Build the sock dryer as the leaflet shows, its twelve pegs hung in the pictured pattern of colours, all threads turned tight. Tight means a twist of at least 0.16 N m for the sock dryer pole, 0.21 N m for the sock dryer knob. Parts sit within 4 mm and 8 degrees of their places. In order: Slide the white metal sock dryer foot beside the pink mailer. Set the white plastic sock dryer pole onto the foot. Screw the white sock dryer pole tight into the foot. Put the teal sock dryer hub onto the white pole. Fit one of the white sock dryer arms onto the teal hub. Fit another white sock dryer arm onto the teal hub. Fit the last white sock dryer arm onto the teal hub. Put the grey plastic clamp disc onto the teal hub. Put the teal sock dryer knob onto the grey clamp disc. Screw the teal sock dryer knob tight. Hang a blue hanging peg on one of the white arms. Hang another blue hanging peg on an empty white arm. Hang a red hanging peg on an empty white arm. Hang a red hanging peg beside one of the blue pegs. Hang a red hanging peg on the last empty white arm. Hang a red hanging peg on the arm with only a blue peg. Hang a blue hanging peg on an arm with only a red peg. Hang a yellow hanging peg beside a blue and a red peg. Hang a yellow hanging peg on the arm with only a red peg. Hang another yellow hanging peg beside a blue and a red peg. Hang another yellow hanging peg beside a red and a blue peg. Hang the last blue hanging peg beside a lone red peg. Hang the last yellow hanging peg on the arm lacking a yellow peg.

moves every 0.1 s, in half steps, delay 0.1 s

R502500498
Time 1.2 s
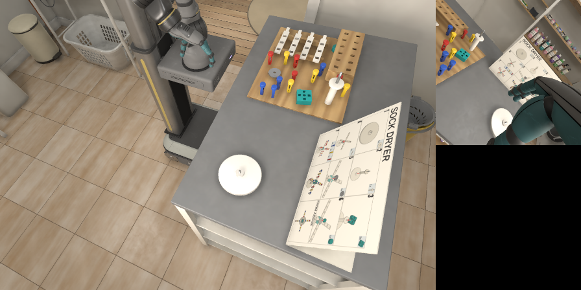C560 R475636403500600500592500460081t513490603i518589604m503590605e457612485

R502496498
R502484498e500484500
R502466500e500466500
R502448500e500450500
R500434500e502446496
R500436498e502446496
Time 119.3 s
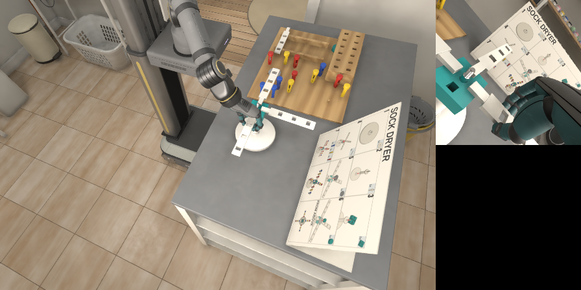C560 R512674367501600495592497462021t513523604i517556605m503557605e461600446

R519500494500470500500t502513496i500491497m500495498
R510500497500482500500t501505499i500497499m500498499
R506500499t500499500i500501500m500501500
Rt500499500i500502500m500502500
Rt500499500i500502500m500502500
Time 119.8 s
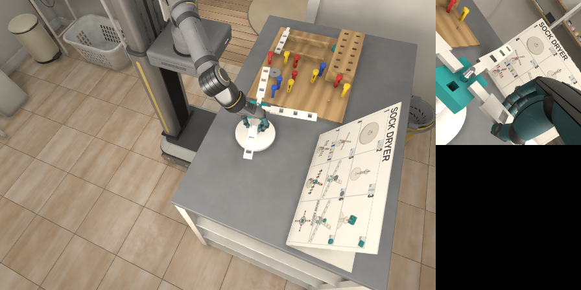C560 R515674366502600496598498478024t513521605i518557605m503558605e461604440

Rt500498500i500502500m500503500
Rt500494500i500505500m500506500
Rt500492500i500507500m500507500
Ri500506500
hold
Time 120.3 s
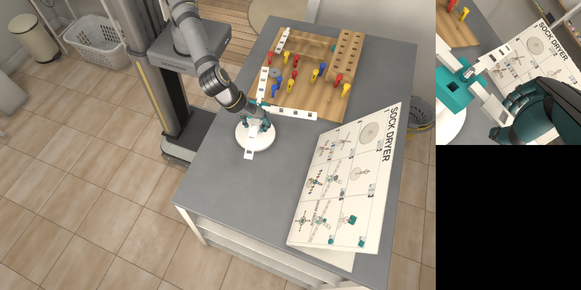C560 R515674366502600496598497478036t512515605i518564605m503564605e461604440

hold
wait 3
R502472500
R504442502
R509406515500502500500
R519392532500506500500m500500501
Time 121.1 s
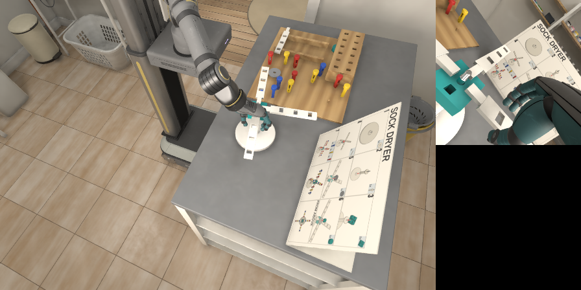C560 R516671366502600496597497478041t512513605i518566605m503566605e461604441

R536400562500512500500
R552422589502518500500
R564454610502522500500
R569478621502524500500
R571492625502524498500
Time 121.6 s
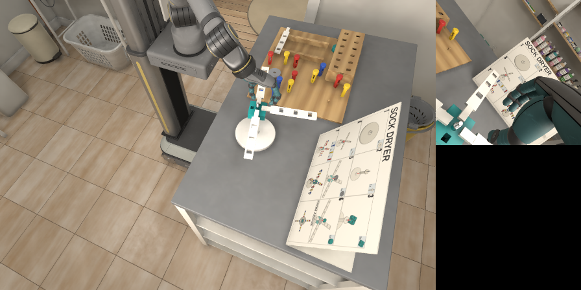C560 R523653379501600496595497469041t512512605i518566605m503566606e463594456

R571498625502524498500
R571500625502524498500
R573500625502524500500
R571504625502524500500
R568508627502522500500
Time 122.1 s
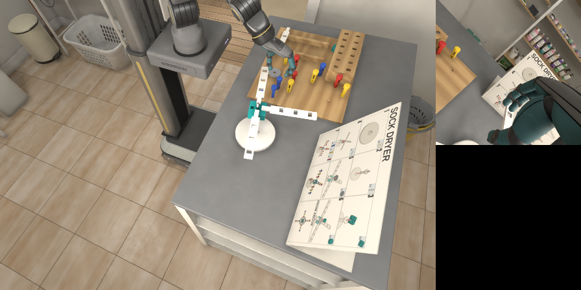C560 R537652405501600497588497453041t512512605i518566605m503566606e463588475

R562516628502518500500
R556524630502514500500
R548536629
R540546628
R530556627502498498500
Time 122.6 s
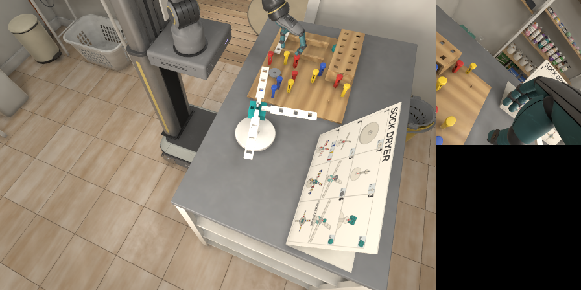C560 R550656432500600497582498442041t512512605i518566605m503566606e462587484

R524564625504494500500
R520570624504490500500
R519572622504488500500
R517574622502488500500
R517574622502488500500
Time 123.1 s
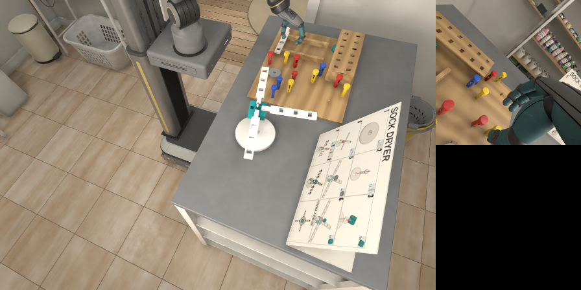C560 R555669458500600498584499446041t512512605i518566605m503566606e463587486

R516574624502488500500
R519572622502488500500
R517572622502490498500e579524453
R517572622502490498500
R517572622502490498500
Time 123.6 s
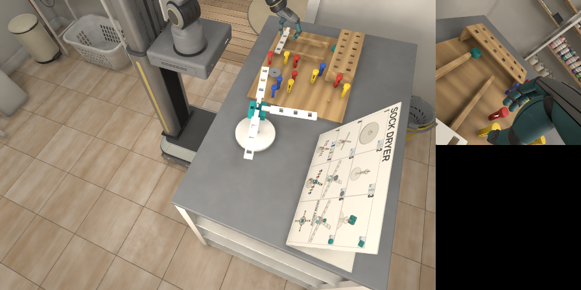C560 R558684484499600499588500453041t512512605i518566605m503566606e474589478

R517570616502488500500
R513566596502490500500
R510556569
R504536539502496498500
hold
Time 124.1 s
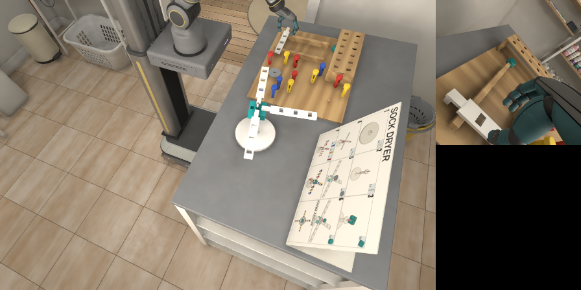C560 R561698506499600499591500459041t512512605i518566605m503566606e493599476

hold
hold
R500500498
hold
R500508500
R500520500
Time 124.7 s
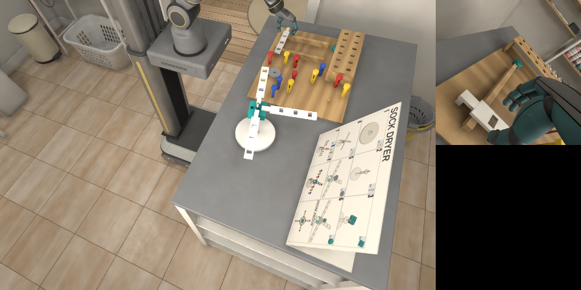C560 R561701508500600500592500460041t512512605i518566605m503566606e495600476

R500530500t500506500i500494500m500494500
R500534498t500511500i500489500m500488500
R498528498t500512500i500488500m500487500
R498518500t500501500i500499500m501499500
Rt501505499i500498499m501499499
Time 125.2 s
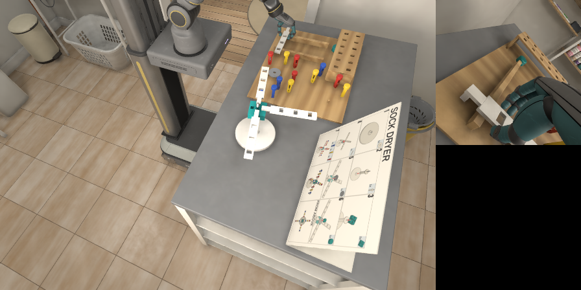C560 R561706509500600500592500460024t512520605i518557605m503557606e499603476

Rt501509497i500495498m500498498
Rt501510497
Rt501509498i500493499m500496499
hold
hold
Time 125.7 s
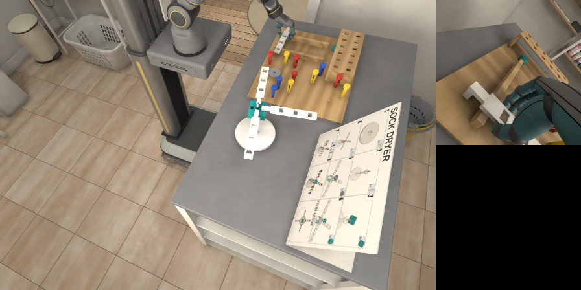C560 R561707509500600500592500460022t513522604i518556605m503557605e499604476

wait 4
R500498496
hold
hold
hold
R498470498
R498440496500502500500
R493402485500506502500
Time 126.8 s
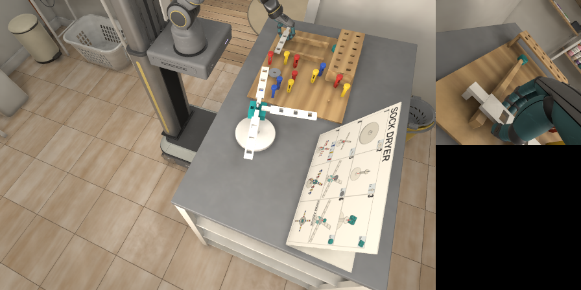C560 R561706509500600500592500460022t513521604i518556605m504556605e499603476

R485384470500510502500
R471384443498518504500
R459396420496526504500
R449420397495534506500
R443438384495538506500
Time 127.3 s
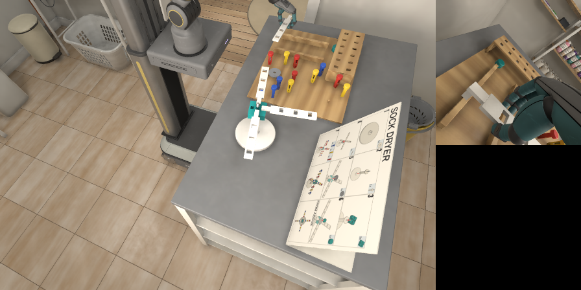C560 R557685501499600499588500452022t513521604i518556605m504556605e479591479

R439452376495542508500
R438456372493542507500
R438458372493542507500
R438458370493542505500e449504553
R438458372493542505500
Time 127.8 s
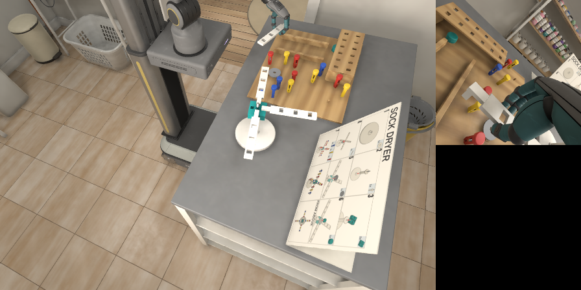C560 R545674476494600496571501430022t513521604i518556605m504556605e460587491

R436458369491544505500
R438458372491544505500
R438458372491542505500
R438460372491542505500
R436462369489542505500
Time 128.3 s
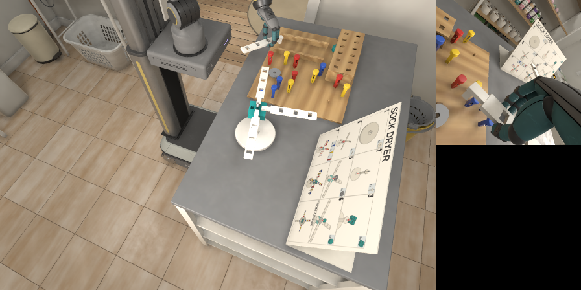C560 R532666450490599494547499412022t513521604i518556605m504556605e454588497

R436466369490542503500
R436472367488542503500
R436478367488544503500
R436484367488544503500
R436490365488544503500
